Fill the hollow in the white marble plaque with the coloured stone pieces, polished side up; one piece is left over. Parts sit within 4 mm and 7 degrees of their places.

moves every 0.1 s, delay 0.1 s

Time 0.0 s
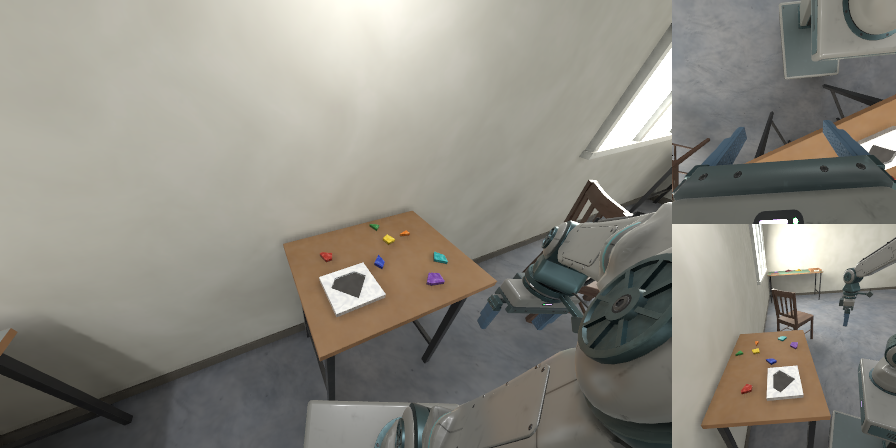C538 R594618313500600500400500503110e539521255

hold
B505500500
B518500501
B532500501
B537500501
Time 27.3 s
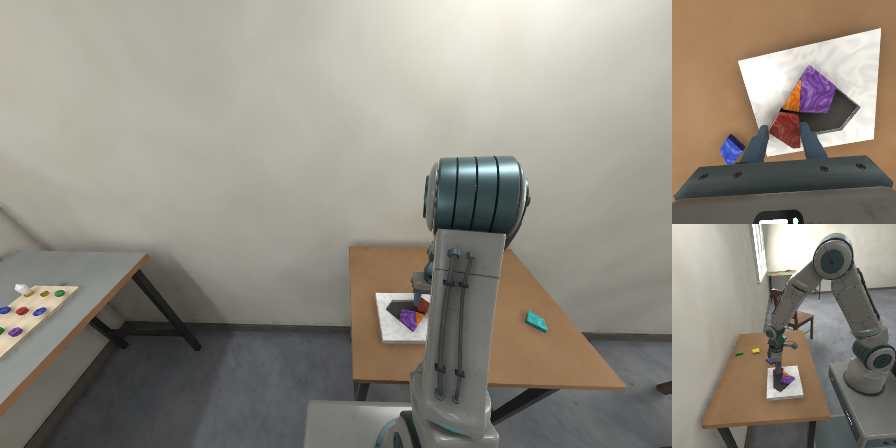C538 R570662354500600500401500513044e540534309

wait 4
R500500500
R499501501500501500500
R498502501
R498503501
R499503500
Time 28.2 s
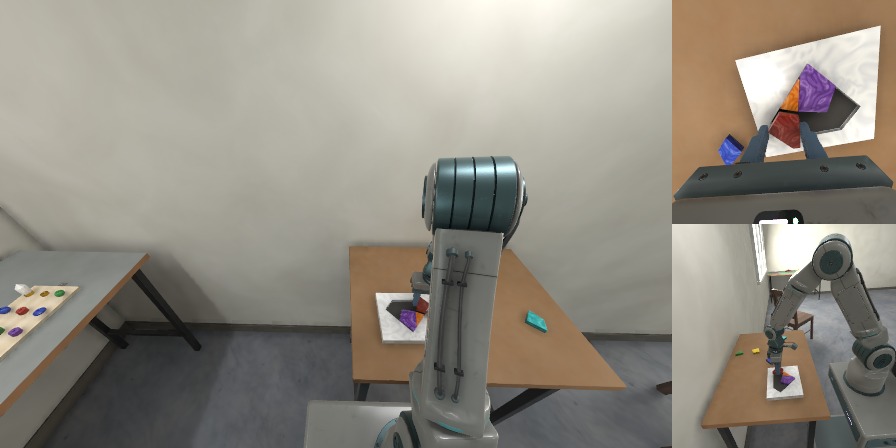C538 R570663354500600500401500514044e540534309

R500503500
R500503500
R500503499
R500503499
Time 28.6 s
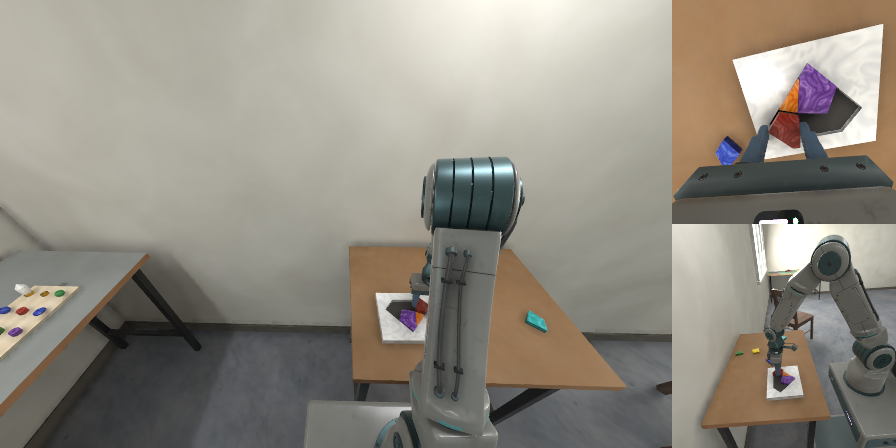C538 R570664354500600500401500514044e540535310

R500502499
R500502499
R500503499
R500504500
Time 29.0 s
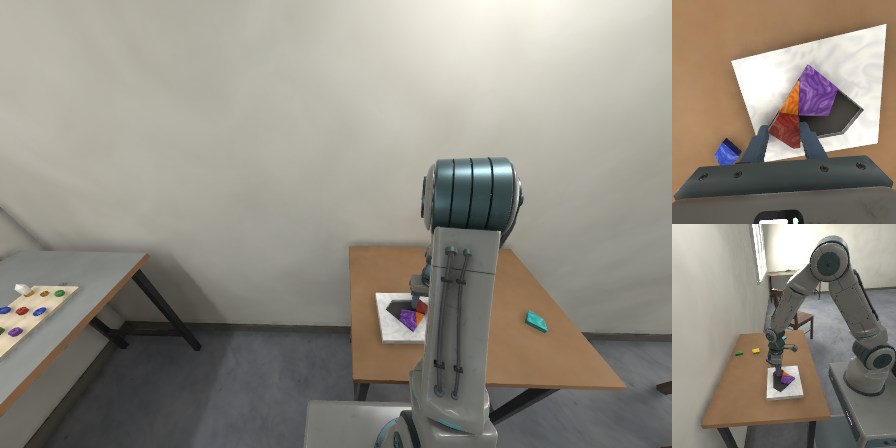C538 R570665354500600500401500514044e540535311

R500504501
R501503501
R501502500
hold
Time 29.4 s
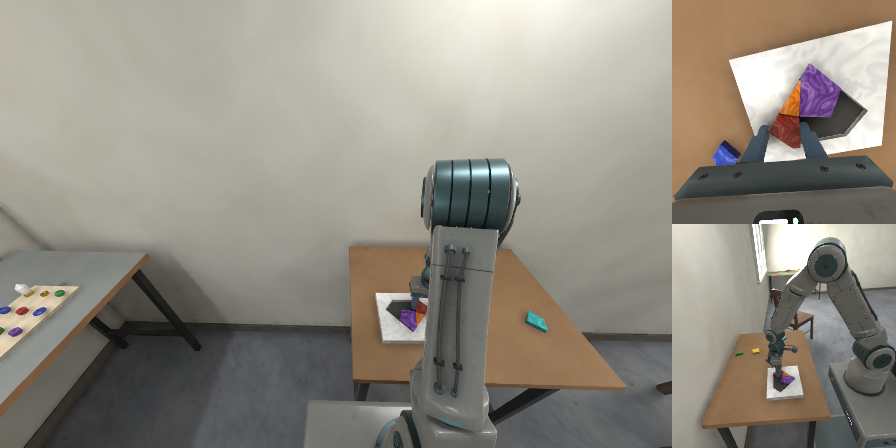C538 R570667354500600500401500514044e541536312

R500501500
hold
hold
hold
R500500500500500500510
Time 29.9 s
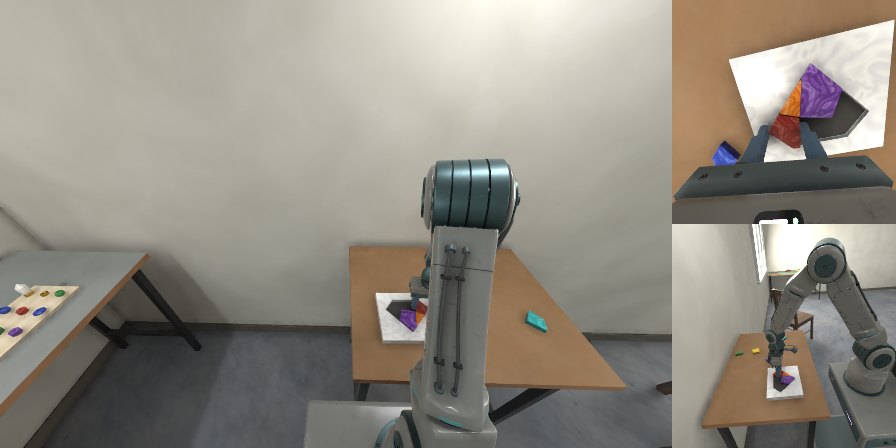C538 R570667354500600500401500514044e541536313

R500500500500500500505
hold
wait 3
R500496500
R500490500
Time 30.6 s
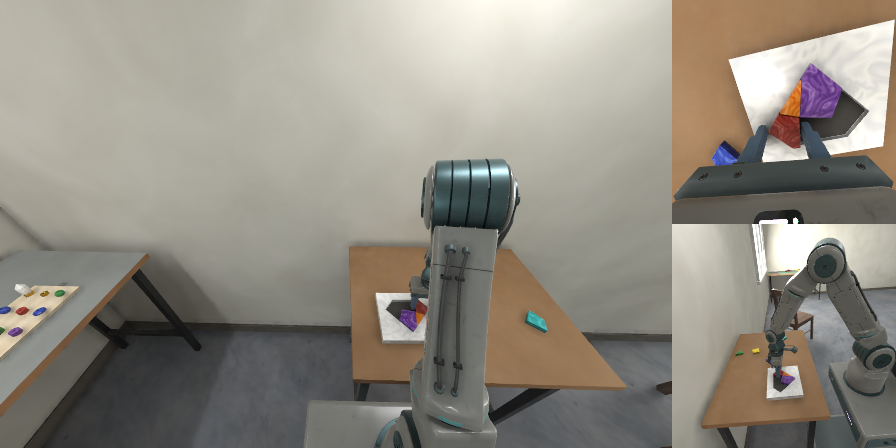C538 R570667354500600500401500514049e541536313

R501483500500501500500
R504479502500502500512
R513482508500506500500
R523489514500511500500
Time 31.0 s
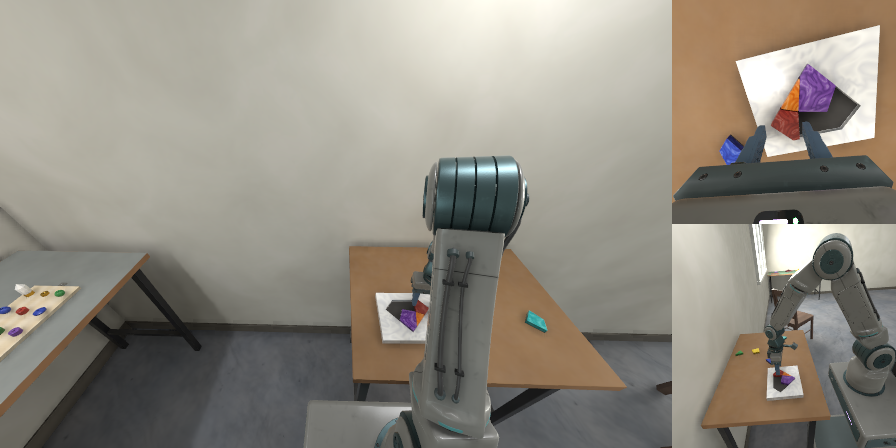C538 R571661354500600500401500515061e540534308

R536495522500517500500
R546498528500521500500e511519529
R551500531500523500500
R551501532500524500500
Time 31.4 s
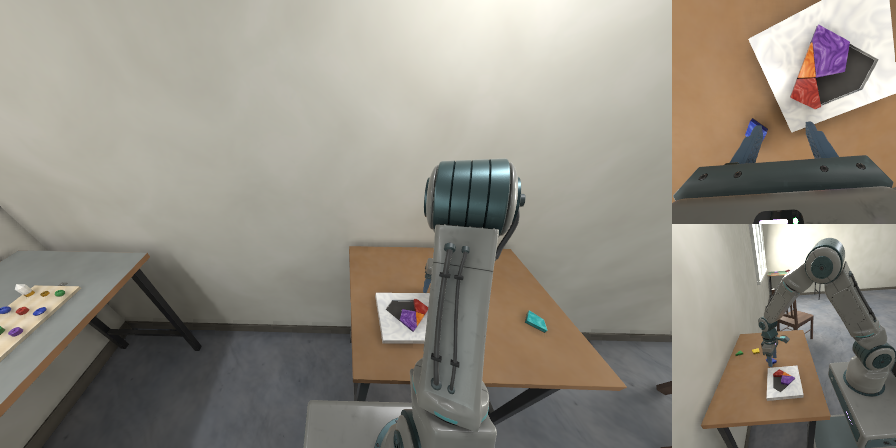C538 R585658363500600500407500537061e543538315

R552500532500525500500
R552500532500524499500
R551501532501524499500
R550502531501524499500
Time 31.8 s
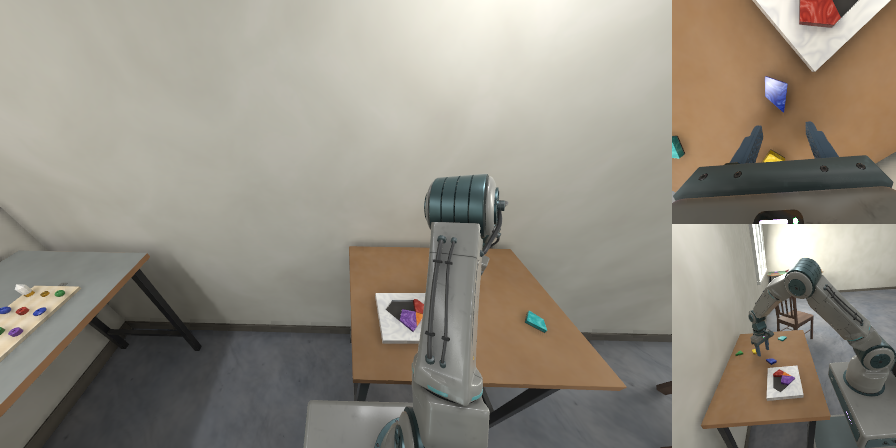C538 R607658376500600499426500567061e552551328

R547505529501522500500
R541509526501519500500
R529511518501513500500
R517510510501507499500
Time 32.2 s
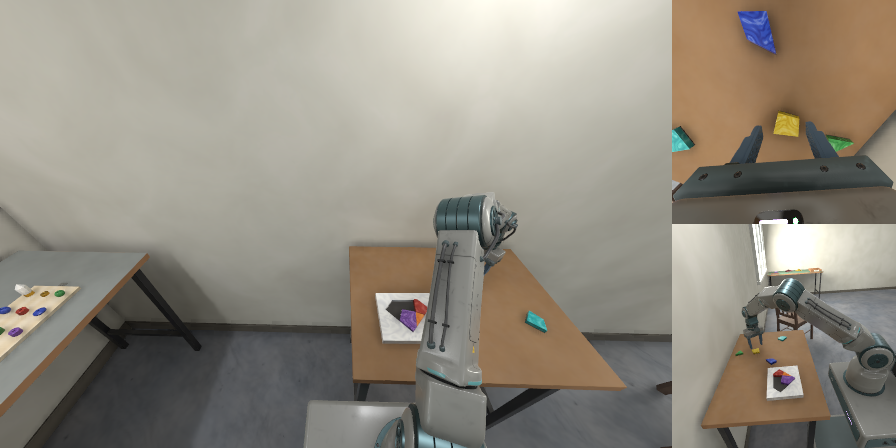C538 R626660388499600500452500587061e564567337

R506507505501503499500
hold
R500501500500500500500
hold
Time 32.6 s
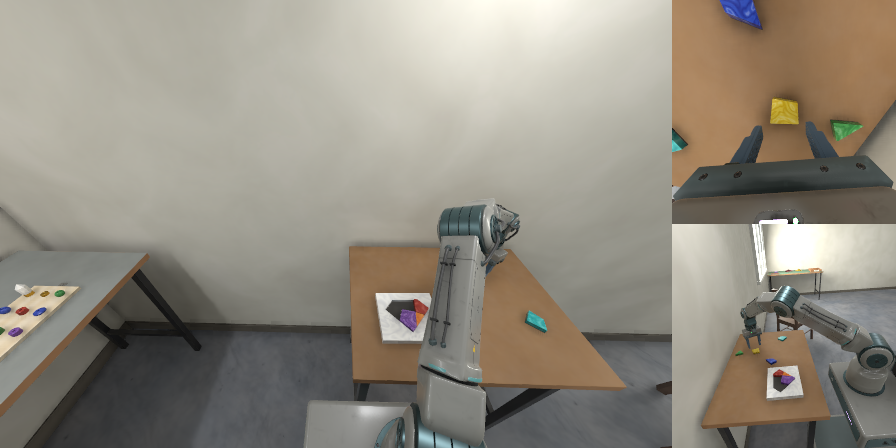C538 R631664391500600500458500591061e568572339

R500500500
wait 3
R500504500
R500508500
R499513500
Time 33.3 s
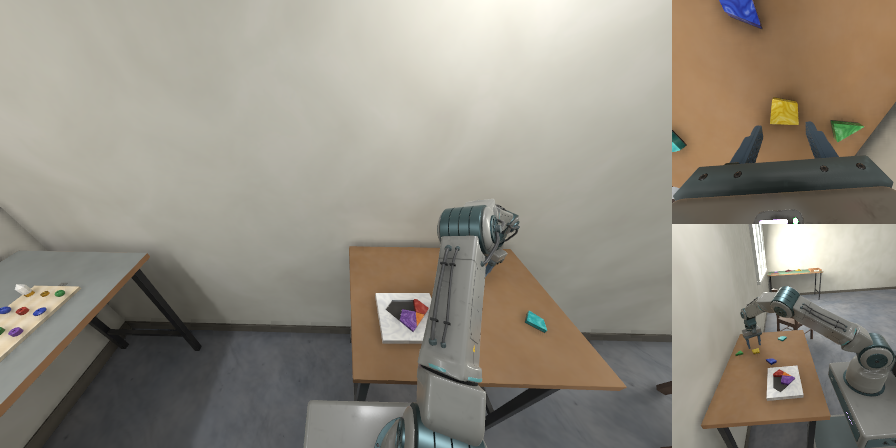C538 R631665391500600500458500591061e568572340

R499514500
R500512500
R500507500
hold
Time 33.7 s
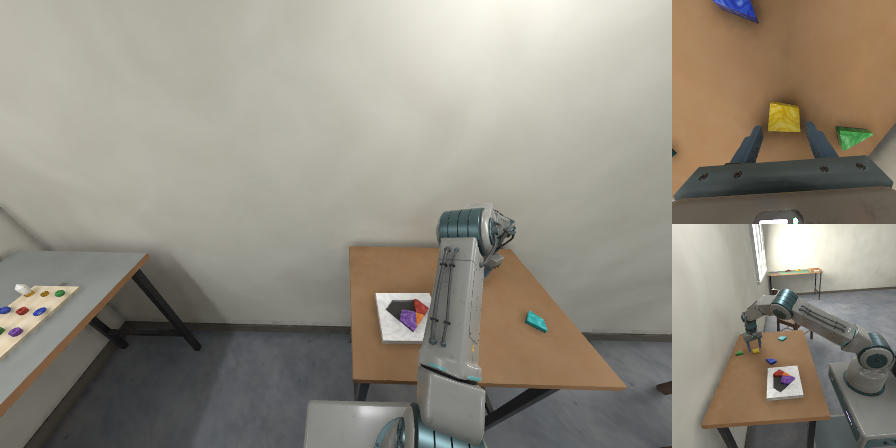C538 R631670391500600500458500591061e569575341

hold
hold
R501500500500500500481
hold
R500500500
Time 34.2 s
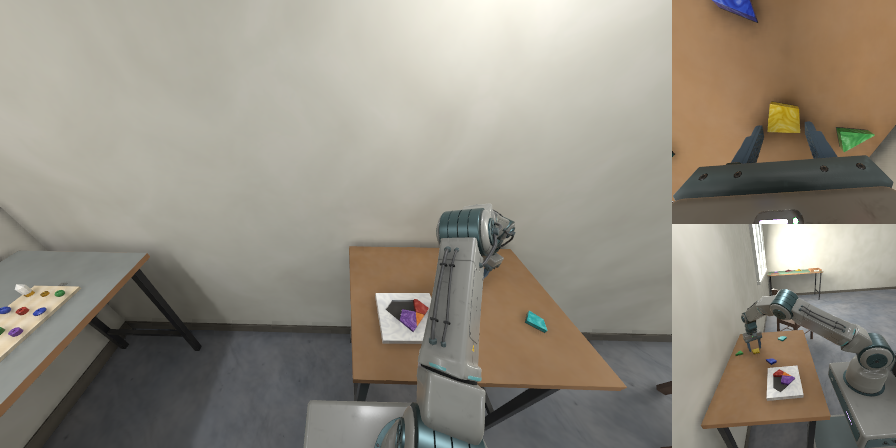C538 R631670391500600500458500591046e569575341

hold
R500500500500500500495
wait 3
R500495500
R500489500
R500479500
R498472499e493488496
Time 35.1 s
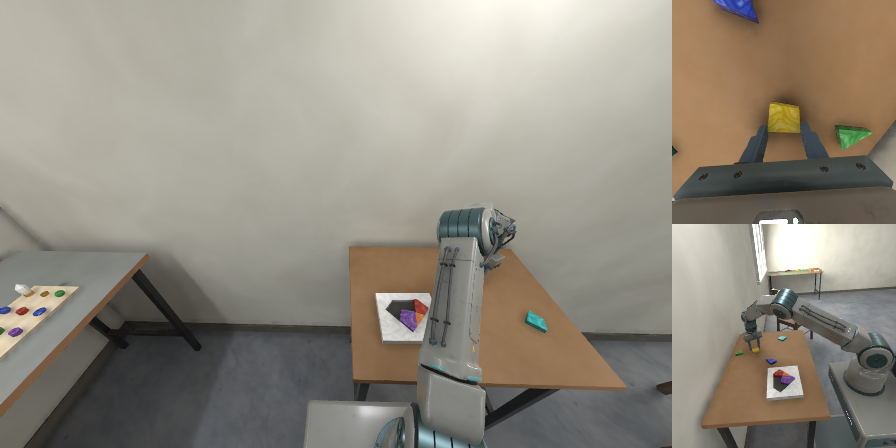C538 R631667391500600500458500591046e568573340

R492473496500501500500
R482480491500503500500
R468490483500506500500
R454496475500509500500
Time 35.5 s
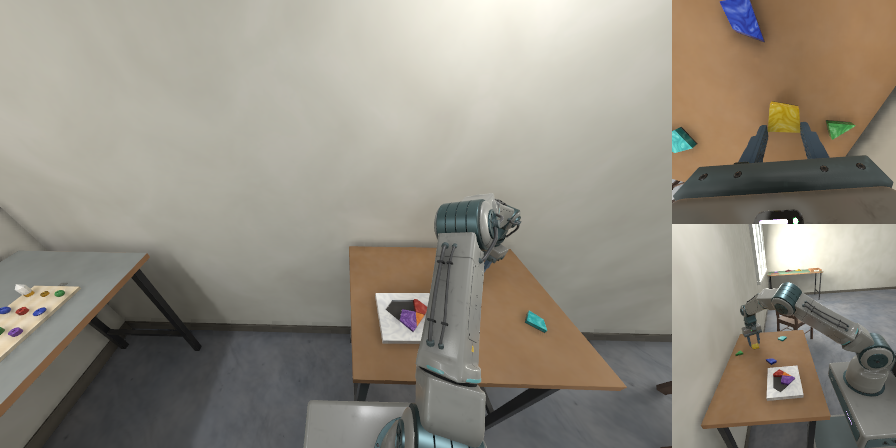C538 R627658390500600500459500591046e563567338

R443499470500511500500
R440499468499512500500
R439500468499512501500
R439500468499512501500e458474475
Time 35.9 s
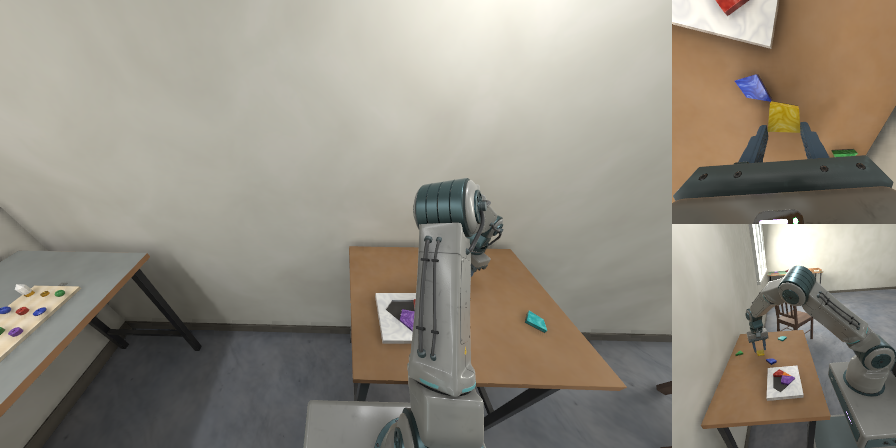C538 R605657378501600501474500596046e546552331

R438500468500512500500
R439501469500512500500
R445504471499511501500
R453508475499510501500
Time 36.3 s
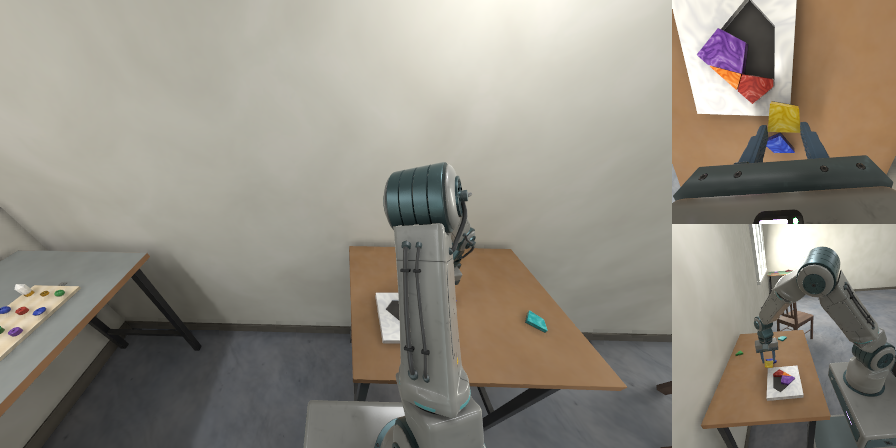C538 R579657365501600501491499600046e530541319

R466509482500507500500
R480508489500504500500
R492506495
hold
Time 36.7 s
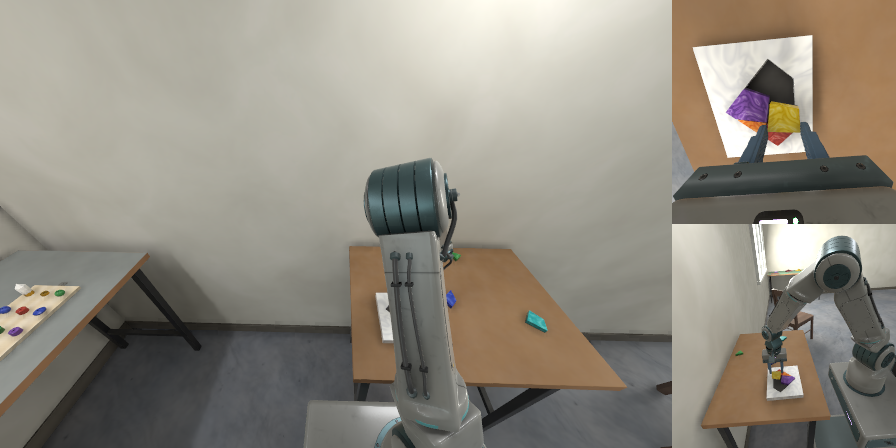C538 R564660357501600500502500600046e522537313

hold
hold
hold
hold
R500500500
